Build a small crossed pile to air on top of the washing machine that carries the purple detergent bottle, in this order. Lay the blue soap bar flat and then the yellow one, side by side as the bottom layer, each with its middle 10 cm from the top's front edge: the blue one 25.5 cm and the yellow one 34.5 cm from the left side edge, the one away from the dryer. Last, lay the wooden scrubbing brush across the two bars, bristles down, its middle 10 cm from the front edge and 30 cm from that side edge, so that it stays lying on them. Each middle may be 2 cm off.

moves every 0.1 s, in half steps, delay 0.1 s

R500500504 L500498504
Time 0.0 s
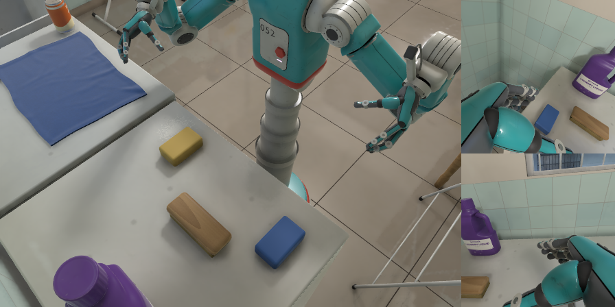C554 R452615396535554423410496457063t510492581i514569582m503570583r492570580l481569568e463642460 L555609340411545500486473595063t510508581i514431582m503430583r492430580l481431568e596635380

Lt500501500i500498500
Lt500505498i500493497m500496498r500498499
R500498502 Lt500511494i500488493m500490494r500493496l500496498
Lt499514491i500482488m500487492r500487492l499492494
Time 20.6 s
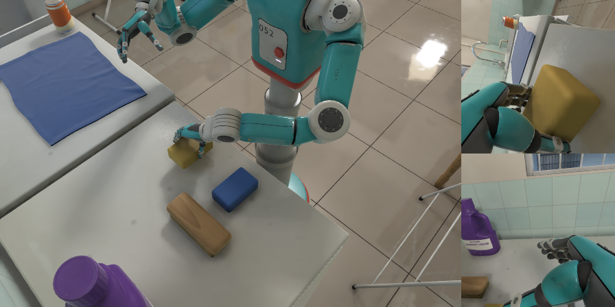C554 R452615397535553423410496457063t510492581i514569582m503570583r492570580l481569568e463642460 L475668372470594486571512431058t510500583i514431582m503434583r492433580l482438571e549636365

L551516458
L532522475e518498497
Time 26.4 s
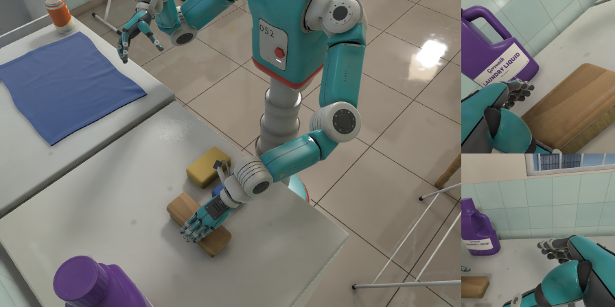C554 R452615396535554423410496457063t510492581i514569582m503570583r492570580l481569568e463642460 L481670325465593506568521570063t510515578i514423578m502423579r492422576l482427564e552636364

L500504504t500494502i500506502m500503501
Lt500499500i500500501m500501500
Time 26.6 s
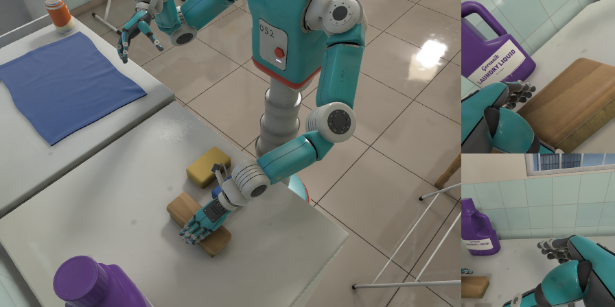C554 R452615396535554423410496457063t510492581i514569582m503570583r492570580l481569568e463642460 L481673325465593506568521570063t510514579i514425579m502425580r492425578l482428565e550636365

Lt500499501i500503502m500506502r500506503l500505503
Lt500490502i500511502m500512502r500512503l500512507
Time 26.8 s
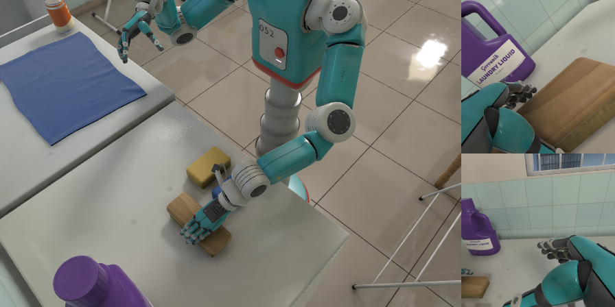C554 R452615396535554423410496457063t510492581i514569582m503570583r492570580l481569568e463642460 L481673325465593506568521570063t510511580i514427580m503426580r492425578l482428565e550636365

Li500514503r500512502
Lt500489502i500509501m500511501r500512500l499499499
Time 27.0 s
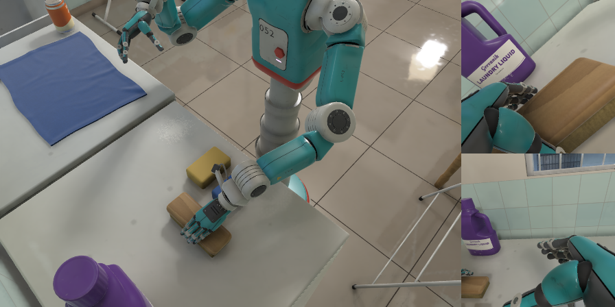C554 R452615396535554423410496457063t510492581i514569582m503570583r492570580l481569568e463642460 L481673325465593506568521570063t510509580i514431582m503431582r492430580l482432568e550636365

Lt500498501i500504501m500502501l499500500
Lt501481502i500512501m500504500r500503500l500499499
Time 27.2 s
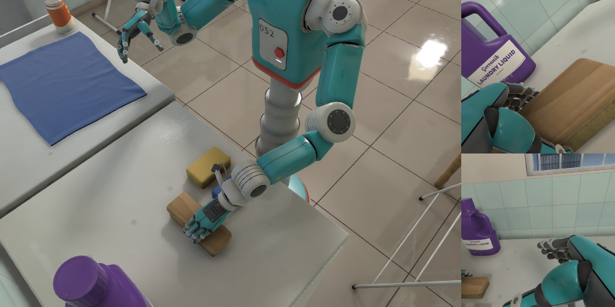C554 R452615396535554423410496457063t510492581i514569582m503570583r492570580l481569568e463642460 L481673325465593506569522570059t510506581i514437582m503438582r492438580l482434569e550636365

Lt502464498i499520500m500508500r500505500l500498499
Lt502459495i499523499m500510499r500506500l500499499
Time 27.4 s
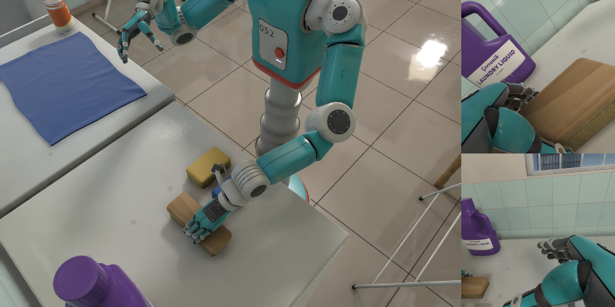C554 R452615396535554423410496457063t510492581i514569582m503570583r492570580l481569568e463642460 L481673325465593506569521570058t510506581i514437583m503438583r492439580l482433568e550636365

Lt502458494i499527496m500515497l500499499
Lt502456494i500528496r500507500
Ll500498499
